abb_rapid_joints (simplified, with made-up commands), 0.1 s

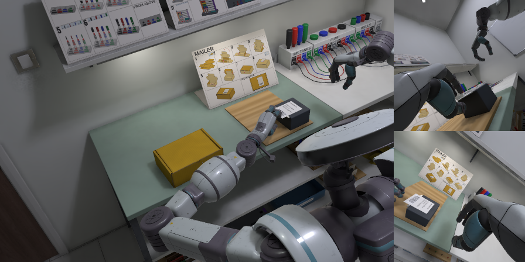R joints 129 90 -75 116 78 -69 29, 661 -512 1018, 8 -1 -100, 100 -2 9, 40, tips 22 28 153, 30 89 154, 6 89 154. L joints 98 29 -80 108 -35 -18 100, 730 -236 890, 44 -74 -50, -26 43 -86, 28, tips 22 -34 153, 30 -82 154, 6 -82 155. Torso joints 282. Base. Camera -228 524 1879, 71 -29 -64, -46 -88 -11
T_ROB_R: MoveAbsJ [128.8,89.8,-74.5,115.7,78.1,-69.4,29.2], v10, fine, tool0;
T_ROB_R: g_MoveTo 40.3;
T_ROB_R: Set_thumb [21.5,28.0,153.4];
T_ROB_R: Set_index [30.1,88.6,154.4];
T_ROB_R: Set_middle [5.6,88.8,154.5];
T_ROB_L: MoveAbsJ [97.8,28.8,-80.0,108.4,-35.4,-17.7,99.6], v10, fine, tool0;
T_ROB_L: g_MoveTo 27.8;
T_ROB_L: Set_thumb [21.5,-34.1,153.4];
T_ROB_L: Set_index [29.7,-82.4,154.2];
T_ROB_L: Set_middle [5.7,-82.2,154.7];
Set_torso [282.3];
Set_base [0.0,0.0,0.0];

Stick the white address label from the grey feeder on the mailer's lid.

T_ROB_R: g_MoveTo 39.6;
T_ROB_R: Set_thumb [20.8,28.0,153.4];
T_ROB_R: Set_middle [5.5,88.6,154.4];
T_ROB_L: MoveAbsJ [98.0,28.3,-80.0,107.9,-35.2,-17.7,99.5], v20, fine, tool0;
T_ROB_L: g_MoveTo 27.9;
T_ROB_L: Set_thumb [21.6,-33.7,152.7];
T_ROB_L: Set_index [29.7,-82.5,154.2];
T_ROB_L: Set_middle [5.7,-82.4,154.0];
